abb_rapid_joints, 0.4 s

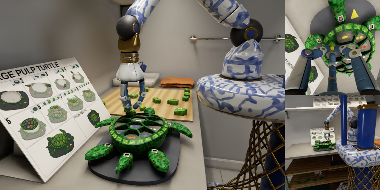R joints -3 44 39 103 -37 47 -73, 454 248 921, 0 -1 -100, -70 72 0, 12, tips 0 -15 147, 11 6 147, -12 7 147. Torso joints 592. Base. Camera 272 847 1149, 22 -93 -29, -97 -23 -1
MoveAbsJ [-3.3,44.2,39.2,102.9,-37.3,47.1,-72.9], vmax, fine, tool0;
g_MoveTo 11.9;
Set_thumb [0.0,-14.8,146.7];
Set_index [11.2,6.2,147.0];
Set_middle [-12.5,6.8,146.8];
Set_torso [591.9];
Set_base [0.0,0.0,0.0];

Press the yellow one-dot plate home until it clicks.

MoveAbsJ [-3.8,45.4,38.3,102.9,-38.1,46.0,-72.5], vmax, fine, tool0;
g_MoveTo 0.0;
Set_thumb [0.0,-6.3,146.9];
Set_index [4.8,2.4,147.1];
Set_middle [-4.9,3.1,146.9];
Set_base [0.0,0.1,0.0];
